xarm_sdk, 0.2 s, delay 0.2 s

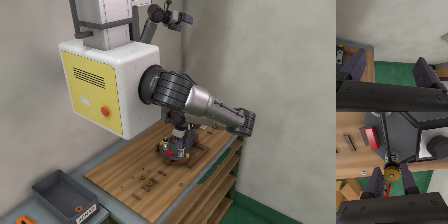R 360 -47 150, 0 0 -100, 100 7 0, 36. L 624 128 691, 82 -42 -39, -20 -85 49, 94. Base. Camera -518 -653 972, 68 53 -51, 61 -79 -1
right.set_servo_cartesian([360.3, -46.6, 150.4, 179.8, -0.1, 94.0])
right.set_gripper_position(323)
left.set_servo_cartesian([623.9, 128.4, 690.7, 128.1, -51.3, 31.4])
left.set_gripper_position(850)
base.move(0.0, 0.0, 0.0)

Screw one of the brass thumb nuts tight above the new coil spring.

right.set_servo_cartesian([360.2, -46.3, 151.1, 179.8, -0.1, 146.3])
left.set_servo_cartesian([623.8, 128.3, 690.7, 128.1, -51.3, 31.4])
